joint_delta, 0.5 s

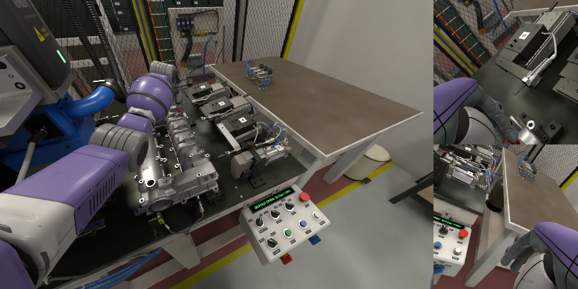R joints -34 39 89 118 93 -99 -30, 145 -515 1127, 2 1 -100, 98 18 2, 65, tips 16 7 124, 24 86 125, 6 87 125, -10 40 66. L joints 73 11 -15 46 7 -71 19, 695 249 1054, 2 0 -100, -96 -27 -2, 0, tips 13 -40 123, 23 -54 124, 6 -55 125, -10 -43 56. Torso joints 528. Base. Head 6 45. Camera 98 8 1426, 70 7 -71, 10 -99 0

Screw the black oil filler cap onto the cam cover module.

R500500500500500500500499t500500500i500500500m500501500r500500500 L501500500496500502500513t501509501i500492500m500493500r500501502
